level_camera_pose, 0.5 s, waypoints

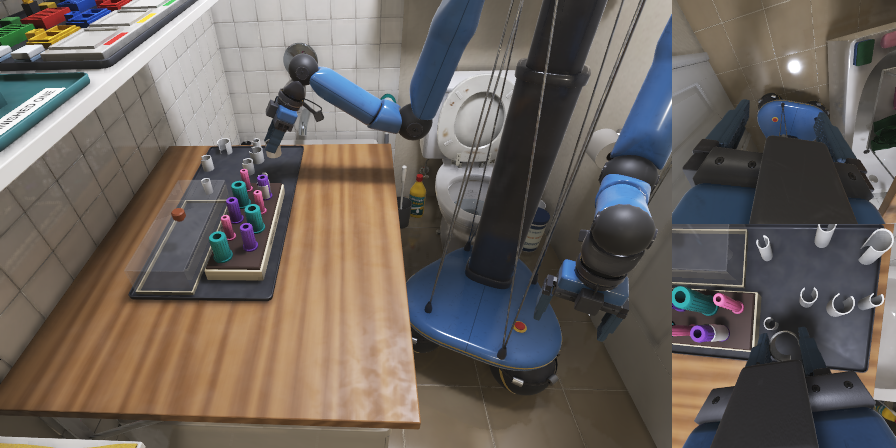R -206 559 994, -49 87 -9, -19 0 98, 41. L 401 628 432, 0 100 0, -89 0 46, 94. Camera 683, -3 66 75, 100 4 0
R448640498451587491481500598041 L600657358500600500411500546094

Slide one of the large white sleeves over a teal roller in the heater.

R439631476454587518536500593038
